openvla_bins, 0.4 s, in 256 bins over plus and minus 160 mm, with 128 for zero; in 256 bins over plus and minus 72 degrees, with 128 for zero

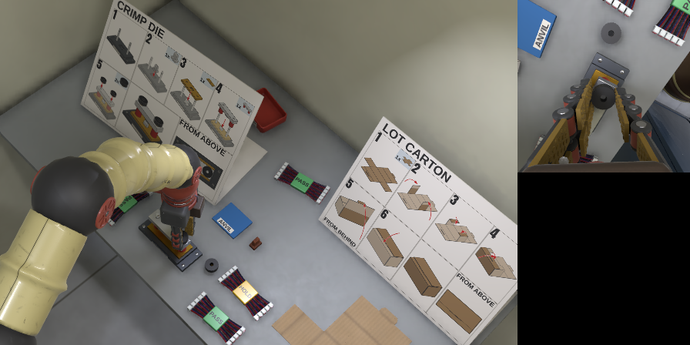R -163 131 1801, -6 51 86, -25 82 -51, 26. Base. Camera 2489, 6 -51 -86

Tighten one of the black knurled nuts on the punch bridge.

128 128 128 124 172 201 32 128 128 128
